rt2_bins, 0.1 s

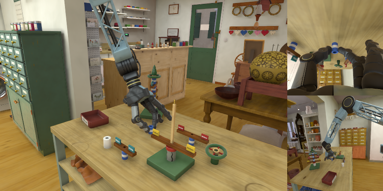R 606 -459 57, -17 -46 -87, 92 -40 3, 17, tips 0 -22 175, 30 100 175, 0 19 178, -30 100 174. Camera -91 -700 431, 89 34 -31, 37 -93 1

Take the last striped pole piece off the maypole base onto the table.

0 128 128 127 128 128 128 251 128 128 128 128 128 128 128 128 128 128 128 128
